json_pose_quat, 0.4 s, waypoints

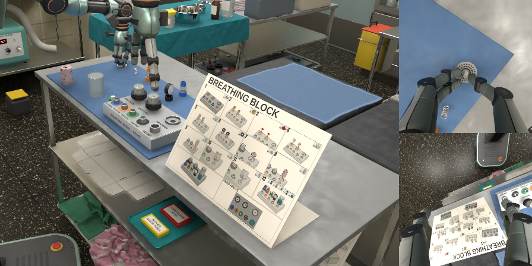R 410 -384 364, 0 0 -100, 0 100 0, 126, tips 0 -75 146, 12 74 147, -12 74 147. L 525 532 26, 0 0 -100, 69 73 0, 11, tips 0 14 146, 12 -15 146, -12 -14 146. Base. Camera 199 -1258 736, 32 80 -51, 94 -34 6
{"right": {"position": [0.410, -0.384, 0.364], "rotation": [0.001, 0.000, -1.000, 0.000], "gripper": 0.126, "thumb": [0.000, -0.075, 0.146], "index": [0.012, 0.074, 0.147], "middle": [-0.012, 0.074, 0.147]}, "left": {"position": [0.525, 0.532, 0.026], "rotation": [0.002, -0.370, -0.929, 0.000], "gripper": 0.011, "thumb": [0.000, 0.014, 0.146], "index": [0.012, -0.015, 0.146], "middle": [-0.012, -0.014, 0.146]}, "base": [0.000, 0.000, 0.000]}

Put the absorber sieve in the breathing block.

{"right": {"rotation": [0.001, 0.000, -1.000, -0.001]}, "left": {"gripper": 0.000, "thumb": [0.000, 0.006, 0.146], "index": [0.012, -0.008, 0.146], "middle": [-0.012, -0.007, 0.146]}}
